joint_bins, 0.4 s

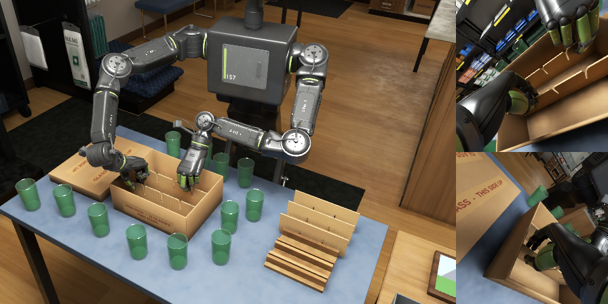R joints 90 30 -124 58 -44 93 23, 481 -250 80, -3 15 -99, -99 16 5, 16, tips 15 31 124, 23 62 125, 6 63 125, -10 40 66, -21 39 60. L joints 60 7 -88 103 21 -93 84, 435 -85 83, 3 1 -100, -99 13 -3, 0, tips 15 -41 124, 24 -54 125, 6 -55 125, -10 -43 56, -22 -41 51. Torso joints 466. Base. Camera 1361 344 981, -77 -24 -60, -32 95 3

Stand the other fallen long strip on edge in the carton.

128 128 128 128 128 128 128 43 128 128 128 128 128 128 128 128 128 128 128 128 128 128 128 128 128 128 128 128 128 128 14 127 139 131 130 121 130 128 122 130 128 128 128 128 128 128 128 128 128 128
